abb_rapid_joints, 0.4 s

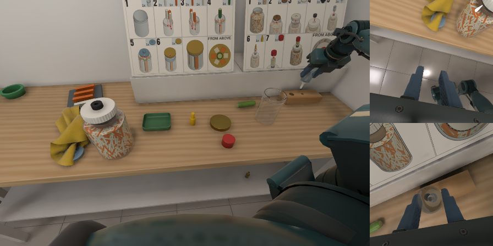R joints 97 92 -95 57 -91 62 1, 370 -789 140, 38 -28 -88, -60 -80 0, 35. L joints 70 62 -44 139 -95 99 47, 368 205 224, 40 -16 -90, -40 -92 -1, 28. Torso joints 394. Camera 99 -42 474, 61 -36 -71, -51 -86 0
T_ROB_R: MoveAbsJ [96.5,92.3,-95.2,56.9,-91.5,62.4,1.4], vmax, fine, tool0;
T_ROB_R: g_MoveTo 35.0;
T_ROB_L: MoveAbsJ [69.9,61.7,-43.8,138.6,-95.1,99.4,46.8], vmax, fine, tool0;
T_ROB_L: g_MoveTo 28.0;
Set_torso [393.9];

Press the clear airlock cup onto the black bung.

T_ROB_R: MoveAbsJ [107.6,96.8,-91.7,78.9,-98.6,76.9,7.4], vmax, fine, tool0;
T_ROB_R: g_MoveTo 25.6;
T_ROB_L: MoveAbsJ [70.1,61.8,-43.9,138.6,-95.0,99.3,46.8], vmax, fine, tool0;
